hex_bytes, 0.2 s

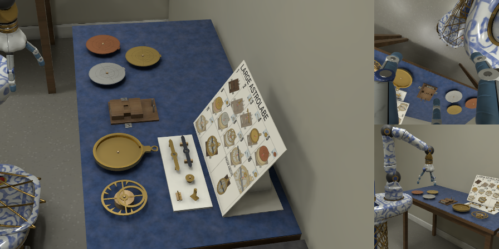R -455 990 1306, 0 100 0, -12 0 99, 142, tips 0 -82 147, 71 41 147, -71 41 147. Base. Camera 1266, 4 67 74, 100 -6 0

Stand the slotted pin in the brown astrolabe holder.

8008008008008008000008008008008008008008008008009D7687825
